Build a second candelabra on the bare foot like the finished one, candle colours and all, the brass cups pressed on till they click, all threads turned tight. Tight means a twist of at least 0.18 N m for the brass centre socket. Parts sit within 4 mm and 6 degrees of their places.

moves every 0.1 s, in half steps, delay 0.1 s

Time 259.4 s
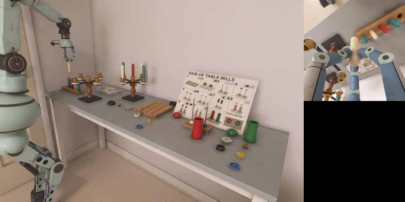C519 R347545599499600501516499599016t500485646i513508646m485508646e309448531

R580494396
R578496401
R575500405i488492493m514493493
R563504420
R546510444
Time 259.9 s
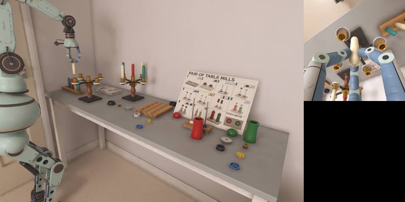C519 R366543572499600501516499599016t500485646i513508646m485508646e302447525

R527512467
R512508487
hold
hold
R494502497498500498500
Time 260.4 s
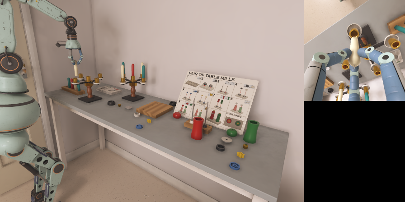C519 R371545567500600501516499599016t500485646i514508646m485509646e303447526

R487504494
R483508492501500496500
R485512492
R490512497502500498500
R496512499
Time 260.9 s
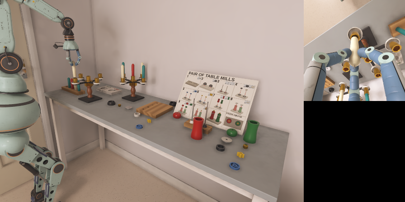C519 R368547565502600501516499599016t500485646i514508646m485509646e300447524

R500510500
R500510500
R500510500
R500512500
R500514500
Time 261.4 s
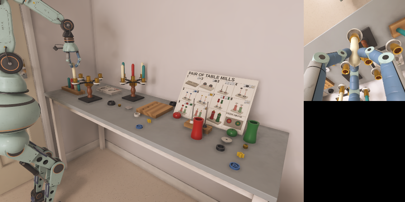C519 R367550565502600501516499599016t500485646i514508646m485509646e301447524

R500514500
R500514500
R500512500
R500508500
hold
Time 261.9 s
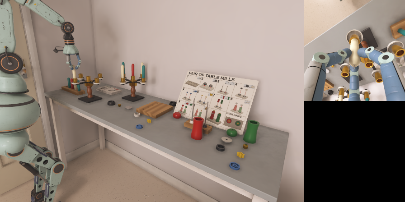C519 R368553565502600501516498599016t500485646i513508646m485509646e302447525

hold
Rt500505498i494496497m507496497
Rt500501500i499500500m501500500
Rt500498500i502501500m498501500
Rt500496500i503502500m497502500
Rt500489500i509505500m491505500
Rt500487500i511506500m489506500
Rt500491500i508504500m493504500
Ri504502500
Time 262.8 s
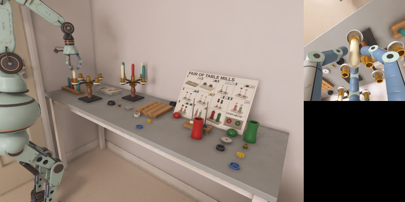C519 R368554565502600501516499599035t500475646i521512646m477513647e303447526

hold
hold
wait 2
R500488500
R500470500
R500452500
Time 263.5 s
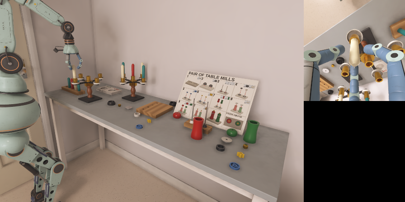C519 R368552565502600501516498599042t500471646i525514646m474515647e302447525

R498438502
R487444519
R472464543
R454490571
R437512593
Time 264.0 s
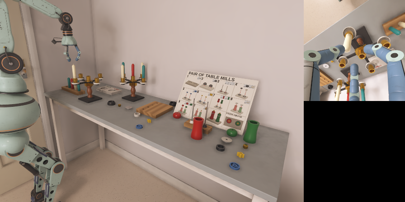C519 R363539571503600501516499599042t500471646i525514646m474515647e297446521

R429528606
R427538609502498502500
R429548612501498504500
R435558608
R439566607
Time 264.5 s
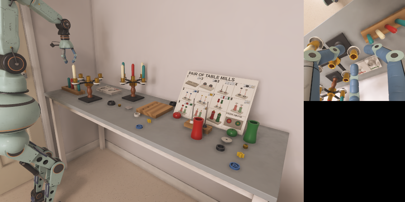C519 R345548599502600500515500599042t500471646i525514646m474515647e307447528

R444572603502500502500
R446578604
R446580602
R449578596502498502500
R452576590
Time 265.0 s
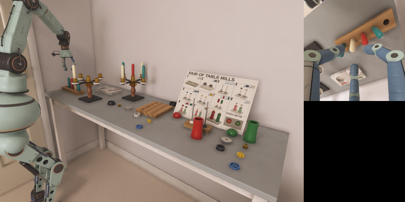C519 R330568627501600499515501599042t500471646i525514646m474515647e314455555

R462566574
R473550551
R484530528
R494512511502500502500
hold
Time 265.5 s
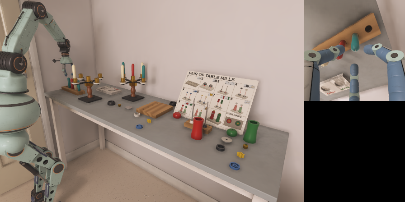C519 R323580641501600499514501599042t500471646i525514646m474515647e314466573

hold
hold
R502518500t500502499i497499499m503498499
R502536500t500509497i489494496m511493496
R500550500t500502500i496498499m504498499
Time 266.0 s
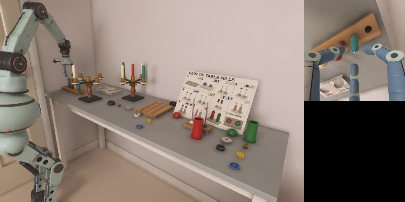C519 R323583641500600499514501599040t500472646i524514646m476514646e315466574

R500552500t500509497i488493495m511494495
R500542500t500500501i499499501m501500501
R500526500t500508497i490494496m510494496
R500512500t500496503i507504504m494504504
Ri507504503
